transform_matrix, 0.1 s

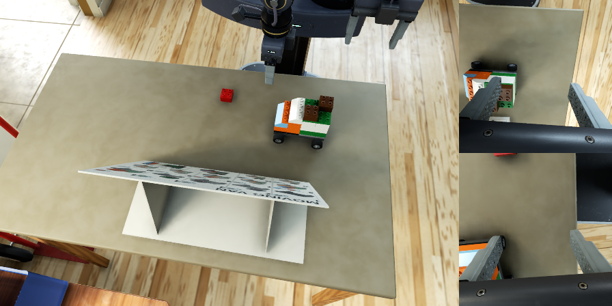R 313 41 112, 0 -1 -100, -99 -12 0, 80. L 299 243 243, 0 0 -100, -12 99 0, 80. Base. Camera 899 169 773, -42 -20 -88, -33 94 -5
right matrix: 0.117 -0.993 0.001 0.313 -0.993 -0.117 -0.005 0.041 0.005 0.000 -1.000 0.112; gripper: 0.080
left matrix: -0.993 -0.122 0.001 0.299 -0.122 0.993 0.003 0.243 -0.001 0.003 -1.000 0.243; gripper: 0.080
base: 0.000 0.000 0.000

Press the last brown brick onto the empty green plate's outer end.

right matrix: 0.117 -0.993 0.002 0.313 -0.993 -0.117 -0.005 0.041 0.005 -0.002 -1.000 0.113
